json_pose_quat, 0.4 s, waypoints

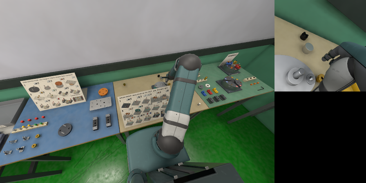R 615 -286 92, 0 0 -100, 88 -48 0, 71, tips 15 -12 123, 15 105 124, 6 43 74. Base. Camera 13 158 818, 59 -12 -80, -20 -98 0
{"arm": {"position": [0.615, -0.286, 0.092], "rotation": [0.002, -0.861, -0.509, 0.000], "gripper": 0.071, "thumb": [0.015, -0.012, 0.123], "index": [0.015, 0.105, 0.124], "middle": [0.006, 0.043, 0.074]}, "base": [0.000, 0.000, 0.000]}

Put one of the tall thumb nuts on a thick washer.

{"arm": {"position": [0.628, -0.328, 0.098], "rotation": [0.003, -0.860, -0.510, -0.001], "gripper": 0.048, "thumb": [0.015, 0.003, 0.124], "index": [0.015, 0.088, 0.126], "middle": [0.006, 0.043, 0.073]}}
